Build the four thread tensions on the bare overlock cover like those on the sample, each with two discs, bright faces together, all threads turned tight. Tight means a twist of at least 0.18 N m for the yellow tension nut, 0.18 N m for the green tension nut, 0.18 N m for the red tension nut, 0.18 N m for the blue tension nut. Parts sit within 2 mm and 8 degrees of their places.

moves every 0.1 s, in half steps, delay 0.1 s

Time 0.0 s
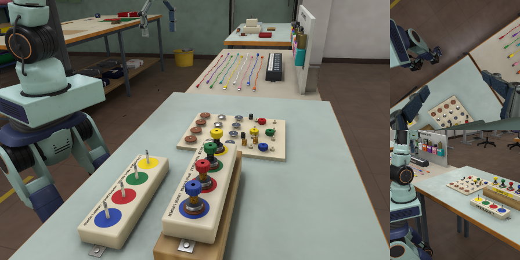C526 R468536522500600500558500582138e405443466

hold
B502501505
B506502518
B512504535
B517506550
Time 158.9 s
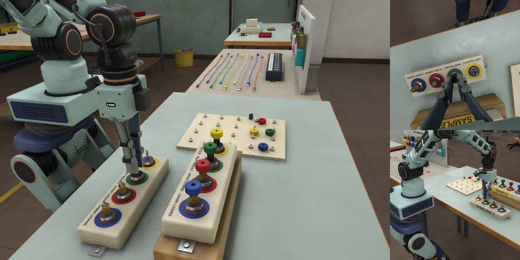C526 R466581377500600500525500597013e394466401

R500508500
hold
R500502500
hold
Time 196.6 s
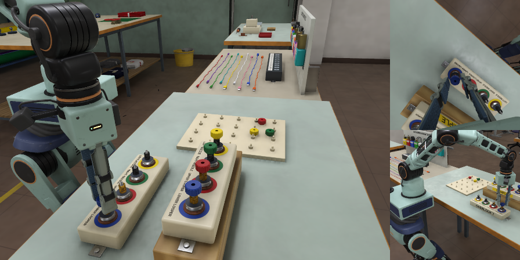C526 R459579347500600500429500571034e393473395

R500500500500394500500e474530480
R500502500500392500500
R500500498500400500488
R500500500500434500500
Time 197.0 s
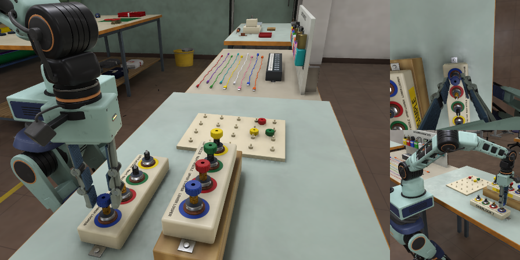C526 R459579347500600500400500496034e388479391

R500500500500480500500
R498500502500538500500e505494503
R500500502500586500500
R500500502500606500500
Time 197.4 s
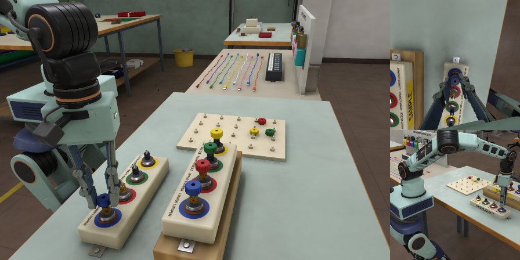C526 R459579347500600500400500499025e387480390

R502500500500610500500
R502500500500610500500e525476516
R502500500500610500500
R502500500500610500500
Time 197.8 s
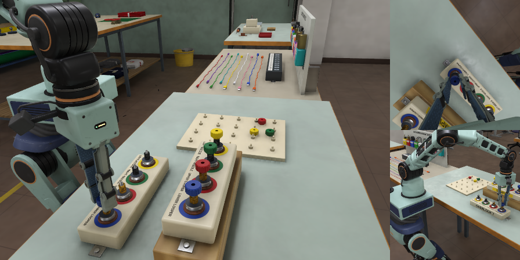C526 R459579347500600500432500573025e392474394

R502500500500610500500
R502500500500608500500e527482515
R504500499500610500500
R504500499500610500500
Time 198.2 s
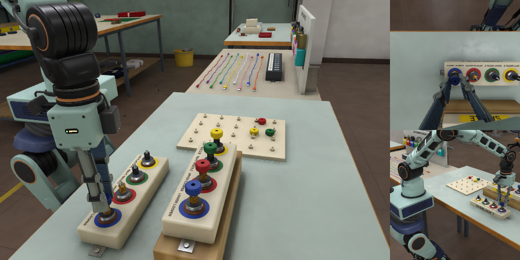C526 R458579347500600500510500600025e398469398

R504500499500610500500
R504500499500608500500e525486514
R504500499500608500500
R502500500500608500500
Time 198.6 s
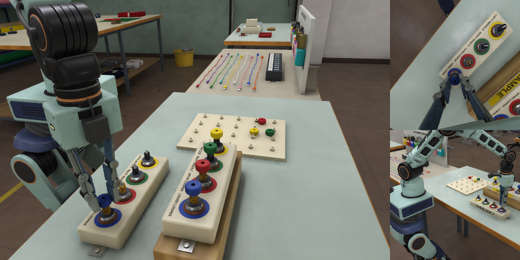C526 R458579347500600500580500560025e405466402

R502500500500610500500
R502500500500610500500
R502500500498608500500e525492516
R502500500498610500500
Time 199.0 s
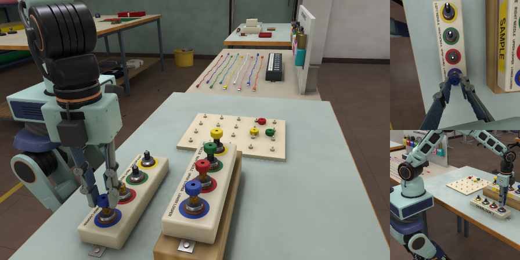C526 R459579347500600500598500480025e412463405

R502500500500610500500
R502500500500610500500
R502500500500610500500e525496514
R502500500500610500500
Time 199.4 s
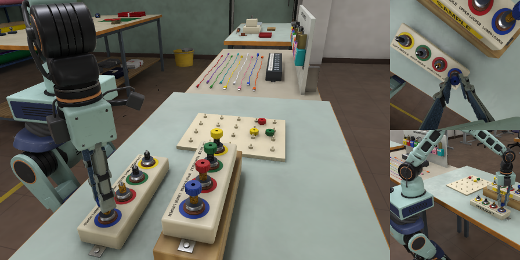C526 R459579347500600500551500414025e418462409

R502500500500610500500
R502500502500608500500e525498514
R502500502500608502500
R502500502500610502500
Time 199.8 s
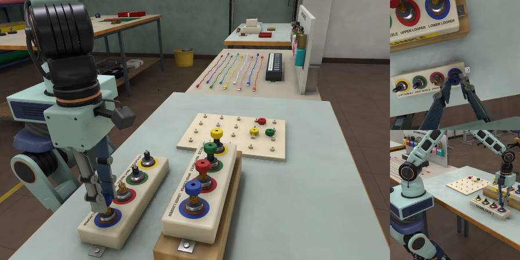C526 R459579347500600500470500404025e423461411

R502500502500604500500
R502500502498564500500
hold
R502500502500502500500
